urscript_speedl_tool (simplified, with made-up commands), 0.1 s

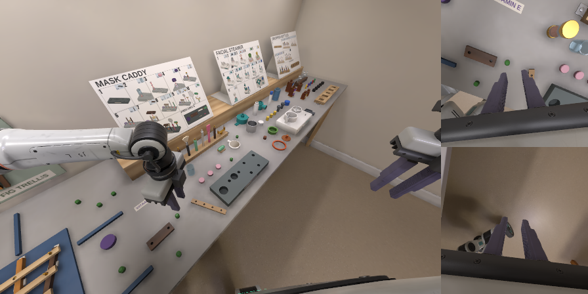R 430 347 194, 1 100 1, 86 0 -51, 30. L -135 452 210, 1 100 0, 21 0 98, 30. Base. Head -7 45. Camera 545, 0 71 71, 100 0 0

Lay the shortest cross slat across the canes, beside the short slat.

right: speedl(in_tool([0.000, 0.000, 0.000, 0.00, 0.00, 0.00]), a=5)
right: rq_move(195)
left: speedl(in_tool([-0.234, 0.124, 0.068, 0.00, 0.08, 0.37]), a=5)
left: rq_move(194)
set_base([0.000, 0.000, 0.00])
set_head([0.00, 0.00])
